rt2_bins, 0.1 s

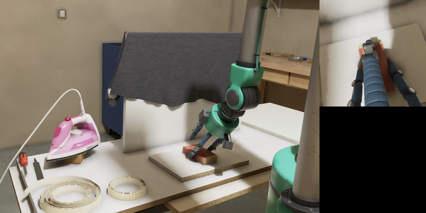R 563 -31 90, 64 0 -77, 38 -87 32, 71. Camera -378 778 566, 80 -54 -26, -55 -83 5

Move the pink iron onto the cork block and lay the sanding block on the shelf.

0 128 128 127 128 128 128 133
